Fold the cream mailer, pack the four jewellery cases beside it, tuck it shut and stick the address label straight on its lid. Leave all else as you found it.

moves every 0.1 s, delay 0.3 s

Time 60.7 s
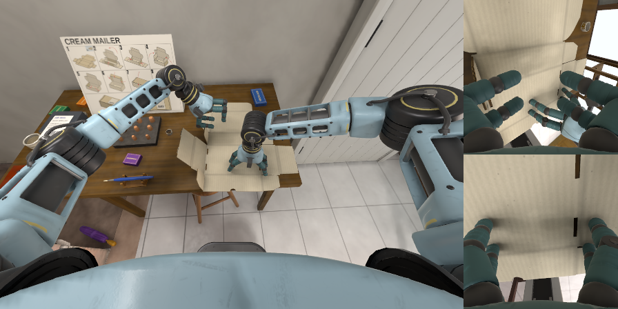C558 R514642325500600500599500486112t519434631i519566631m481566631r481434631e580556302 L488619362557582500582443499039t519528612i519472612m481472613r481528612e415575297 E500558

hold
hold
L500500499
hold
Rt500502501i500494502m500493502r500505501 Lt500501501r500501501
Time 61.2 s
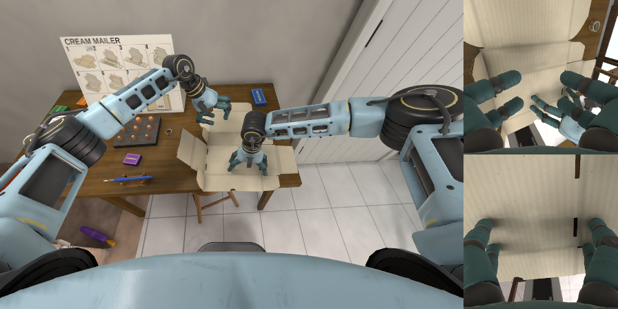C558 R514642325500600500599500486112t519434631i519566631m481566631r481434631e580556302 L489617361547588500588453499039t519528612i519472612m481472613r481528612e418571299 E500558

R501503498t500513500i500487500m500486500r500513500 Lt500512512i500486515m500486515r500514515
R501497498t500512500m500487500r500512500 Lt500520518i500479518m500479518r500521518
R502491498t500512500i500487500m500487500r500513500 L501501494500500502500t500517515r500519515
R502485498500500501500t500513500i500487500m500487500r500513500 L502502485500500506500i500488507m500488507r500512507
R506481496500500505500t500512498i500487499m500487498r500512500 L502503477500500509500t500505503
R510481491500499510500t500512493i500487493m500487493r500512494 L503504472500500511500
R516484488500498514500t500515485i500486487m500485486r500513488 L503505470500500512500
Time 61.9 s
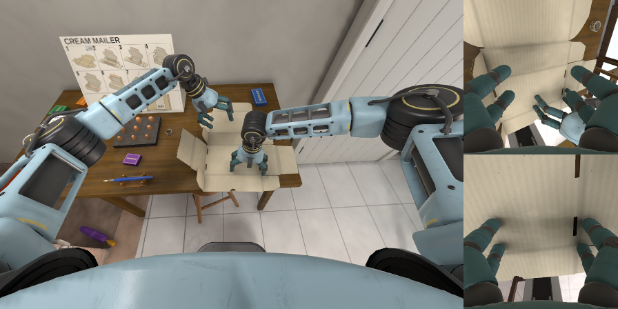C558 R514641324500600500599500486092t519446631i519554631m481554631r481445631e581555301 L489617360546589500589454500078t519547629i519453629m481453629r481547629e417571299 E500558

R519487486500498517500t500515484i500484483m500484484r500517483 L504505470500500512500
R520488486500497519500t500508496i500491498m500492499r500511497e547498471 L504506470500500512500
R520489485500497519500t500509497i500483494m500484494r500518493 L504506469499500512500
R520490485500497519500t500502497i500496495m500497495r500504494 L503510468499500513500
R519490484500498520500i500500494m500500494r500500494 L503513467499500514500e506497503
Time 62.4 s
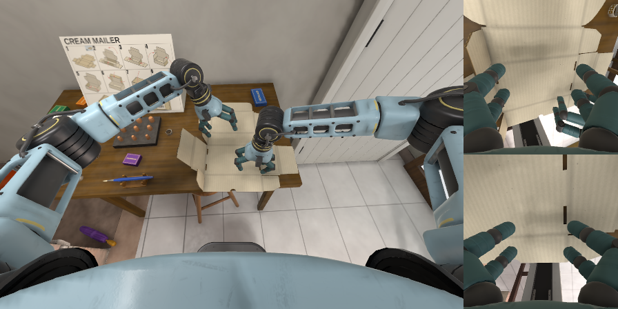C558 R518635321485599500598515488048t519469616i519533618m481532618r481466619e595553294 L489619350533595501595467500085t519550631i519449631m481449631r481551631e415570298 E500558

R520491484500498520500t500497499i500506499m500506499r500494499 L503520467500501514500
R520491484499497520500t500506497i500494497m500493497r500506497 L503526468500501514500
R520491484499497520500t500500499i500500499m500500499r500499499 L503533470500501513500
R520491485500497519500t500504498i500494497m500494497r500506497 L503538473500500512500
R520494485500498519500t500497500i500503499m500503499r500497499 L502539477500500510500
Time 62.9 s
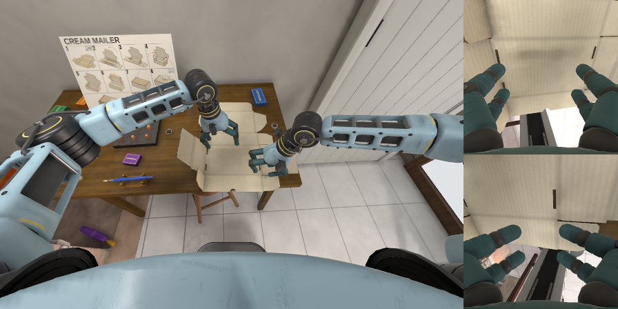C558 R525631315460592499591540492041t519471614i519529615m481529615r481471615e611554279 L490624338516599500599484500085t519550631i519449631m481449631r481551631e416570299 E500558

R521498485500498519500 L501536482500500507500
R521505487500498517500 L501528488500500505500
R520514490500498513500m500502500 L500521493
R517522494500499508500 L500515497
R514528497 L499512498
